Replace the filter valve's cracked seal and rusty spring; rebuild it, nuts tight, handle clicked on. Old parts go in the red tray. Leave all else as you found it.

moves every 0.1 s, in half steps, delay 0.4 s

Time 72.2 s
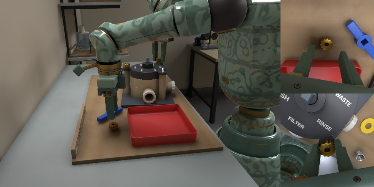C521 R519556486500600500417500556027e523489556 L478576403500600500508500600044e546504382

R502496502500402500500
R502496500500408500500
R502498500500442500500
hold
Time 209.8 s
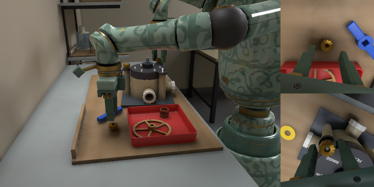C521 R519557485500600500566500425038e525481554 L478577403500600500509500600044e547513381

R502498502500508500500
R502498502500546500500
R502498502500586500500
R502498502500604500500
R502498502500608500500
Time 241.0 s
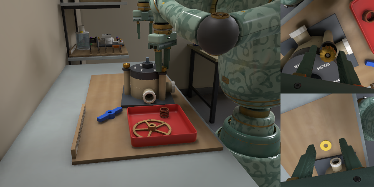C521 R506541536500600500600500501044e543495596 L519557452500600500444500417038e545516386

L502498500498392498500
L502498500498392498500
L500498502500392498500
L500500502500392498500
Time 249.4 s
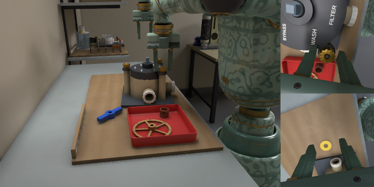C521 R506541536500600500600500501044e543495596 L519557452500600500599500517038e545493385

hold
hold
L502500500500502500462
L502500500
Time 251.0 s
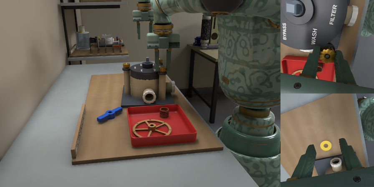C521 R505541536500600500600500501044e543495596 L519557452500600499599500488027e545495385

L500498500502602502500
L498500500502602502500e500542502
L498500500502602502500
L500500502503602504500
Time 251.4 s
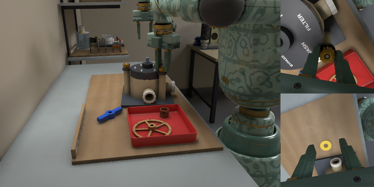C521 R506541536500600500600500501044e543495596 L520557452500600500558500418028e545504384

L500500502503602504500
L500500502502602502500
L500500502502594502500e501542508
L500500502502560500500
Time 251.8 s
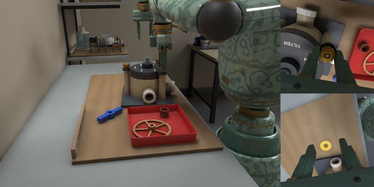C521 R506541536500600500600500501044e543495596 L519557452500600500486500401028e545511385

hold
L502500500502506500500
hold
hold
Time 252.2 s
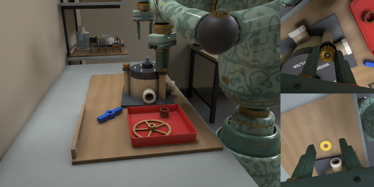C521 R506541536500600500600500501044e543495596 L519557452500600499431499427027e545518386

L502500500502530500500
L502500500502554500500
L500500500500542500500
hold
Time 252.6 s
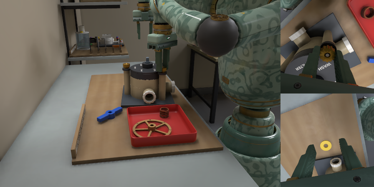C521 R506541536500600500600500501044e543495596 L519557452500600500430500429027e545518386

hold
R499508490500492500503 L500500498502502500517
R495520480500484500506
R491534469500474500500
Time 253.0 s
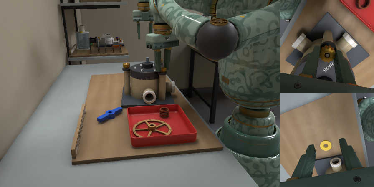C521 R506541536500600500600500501044e543495596 L519557452500600499414500449027e545520387

R490546461498468500505 L502498502
R490550457498464500500 L502486502
R490548455500464500504 L500472498500498500500
R490548455500464502500 L487458492500484500500
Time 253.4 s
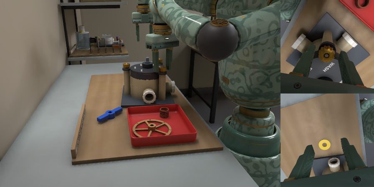C521 R504545532500600500599499513050e540497594 L519557452500600500414500449044e545521387

R490548455498464502504 L473456482500466500500
R490550457498464500500 L453470470498442500500
R490552459500466500503 L435490459498422500503
R489562463500472500500 L429500454500414500500
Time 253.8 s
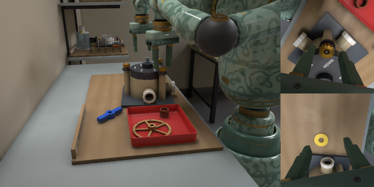C521 R502555524500600500593499536059e536500588 L519553452500600500415500448044e545518386

R492570471498478500500 L429504454500412500500
R498558486498488502500 L427512456500412500500
R502540498 L427522456500412500500
R502520500 L431540457498416500500
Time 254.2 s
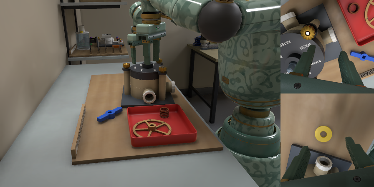C521 R499566515501600500581499559066e530505580 L507548444500600500449500414047e544510385

R500504500500500500500 L435558459498420500500
L442572464498428500500
L449580469500438500500
L454580472500444502500
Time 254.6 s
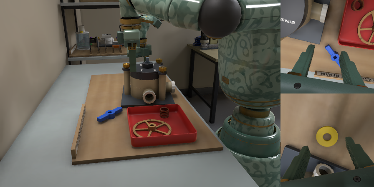C521 R499578512500600500576500565066e528512576 L491552434501600501513500401047e544507385

L460572473498450502500
L471552482498464502500
L484534490498480502500
L493516497500492502500
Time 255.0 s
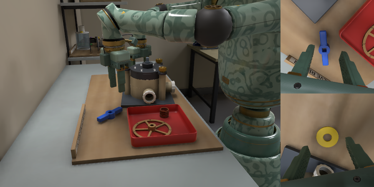C521 R499578512500600500576500565066e528512576 L479567426501600501560500420047e542513390

L500504500500498500500
R502500500
hold
hold
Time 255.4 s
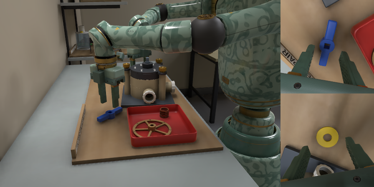C521 R499578512500600500576500565066e528512576 L473577423500600500577500437047e541518396

hold
R502510500
R502522500
R502536500
R500544500
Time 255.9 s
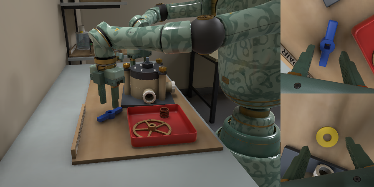C521 R499578512500600500576500565066e528512576 L473577423500600500578500437047e541519396

R502538500
R502526500
hold
R500502500
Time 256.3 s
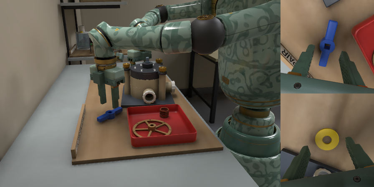C521 R499583512500600500576500565066e529515576 L473577423500600500578500437047e541519396

hold
R500498500500500500460
R502498502500500500460
R502498500500500500460
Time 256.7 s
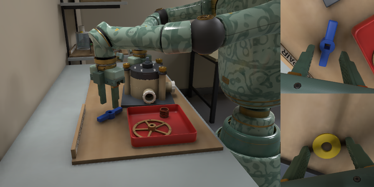C521 R499589512500600500576500565066e529518575 L473577423500600500578500437047e541519396

R500500500500500500490
R500500500500500500490
R502498500500500500490
hold
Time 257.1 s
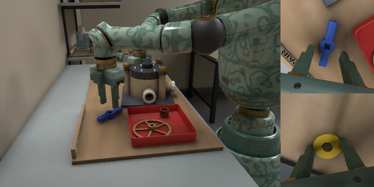C521 R499589512500600500576500565048e529518575 L473577423500600500578500437047e541519396

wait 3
R500486500
R500466502
R500438502
R502416500
R503402492500502500500
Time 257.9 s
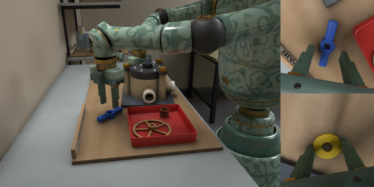C521 R499589512500600500576500565048e529518575 L473577423500600500578500437047e541519396

R504398485500506500500
R506398475500512500500
R509404462502518498500
R510420446502526498500
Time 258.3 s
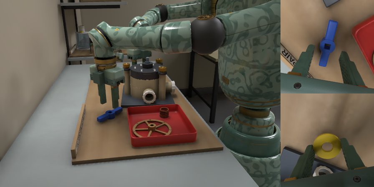C521 R499577512500600500576500565048e529512576 L473577423500600500578500437047e541519396

R512438432500532500500
R514458425500534502500
R516474425500534500500
R516486425498536500500
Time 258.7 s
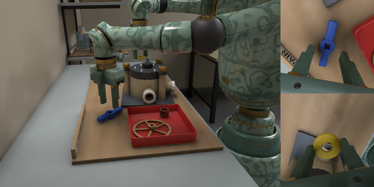C521 R500553505500600500583500556048e526498570 L473577423500600500578500437047e541519396

R515490423498536500500
R515492423500534500500
R516494427500534502500
R512496444498526502500
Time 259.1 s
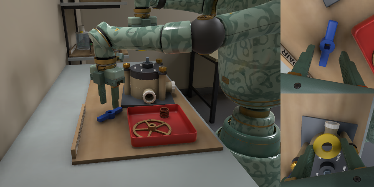C521 R503545489500600500594499533048e522496555 L473577423500600500578500437047e541519396

R509498464498518500500
R504500483
hold
hold
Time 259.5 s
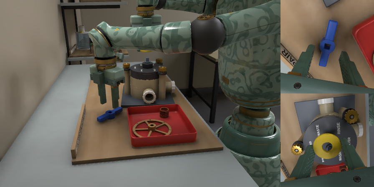C521 R505543474500600501600500510048e521496543 L473577423500600500578500437047e541519396

hold
R500510502 L502510500
R501520504 L502522500
R502526502 L502534502
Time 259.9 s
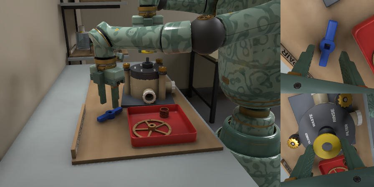C521 R506543469500600500600500502048e521497539 L473577423500600500578500437047e541519396

R502526502 L502540502500498502500
R502524500 L502536500
R502522500 L502524498
R502520500 L500510500
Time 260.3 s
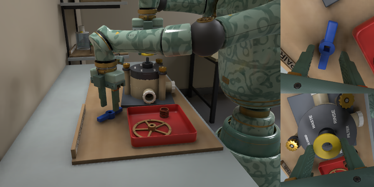C521 R506547469500600500600500502048e520499539 L474582423500600500577500437047e541521397

R502518500 L500502502
hold
hold
R500500502 L502498500500500500460
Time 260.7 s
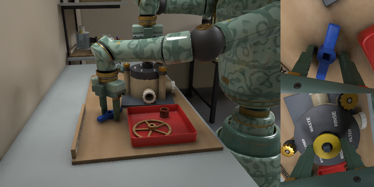C521 R506552469500600500600500502048e520502540 L474588422500600500578500437047e541524397

L502498500500500500460
L502498500500500500469
hold
hold
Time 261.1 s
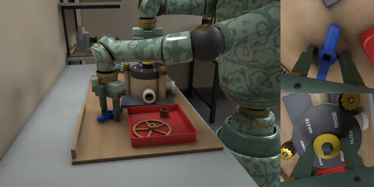C521 R506554469500600500600500502048e520504540 L474588423500600500578500437045e541524398

hold
R502500500500500500517
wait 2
L500498500
R502490500 L500490500
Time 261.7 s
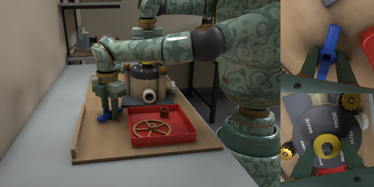C521 R506554469500600500600500502049e520504540 L474588423500600500578500437031e541524397

R500476502 L500478502
R501458508 L503456504
R501442522 L507428505500498500500
R501446548 L512410514500492498500
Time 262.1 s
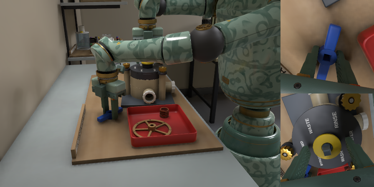C521 R506554469500600500600500502065e520504540 L474588423500600500578500437031e541524397

R500470583 L522406529500488498500
R499490605 L528406540500484498500
R500496611 L532406542500482498500
R502496611 L537412547500478498500
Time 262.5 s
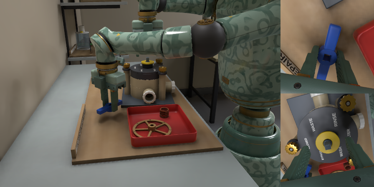C521 R506546471500600500600500502065e521498542 L474579423499600500578501438031e541520395

R500496611 L542422557500474498500
R500496611 L550438568500472498500
R500496611 L555456575500468498500
R499498609 L560472578500464498500
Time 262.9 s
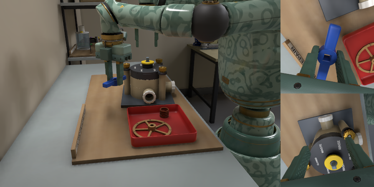C521 R506542495500600499600500502065e525496567 L480556432499600500586501449031e541506392

R499498605 L560482582500464498500
R501496589 L560488580500466498500
R501498561 L557492577502468498500
R501498532 L547496562502472498500
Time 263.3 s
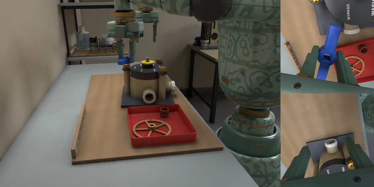C521 R506541516500600499600500502065e532496583 L489545444499600500594501467031e541498394

R500498512 L532500542500480498500
L518500524500490500500
L507498509
hold
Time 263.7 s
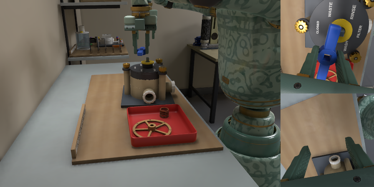C521 R506540536500600499600500502065e543496597 L503542463500600500600500495031e539490402

hold
hold
L502510500500498500500
L502520500
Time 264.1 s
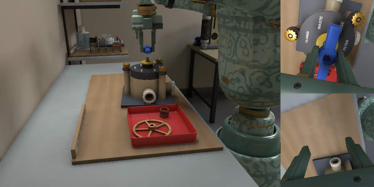C521 R506540536500600500600500502065e543496597 L506543468500600500600500502031e539489403

R502500500 L502524500
L502524498
L502522500
L500518500
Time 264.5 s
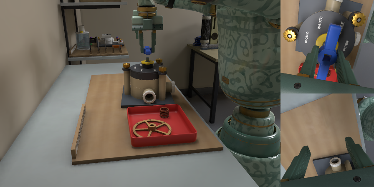C521 R506540536500600500600500502065e543496597 L506544468500600500600500502031e539489403

hold
L502502500
hold
hold
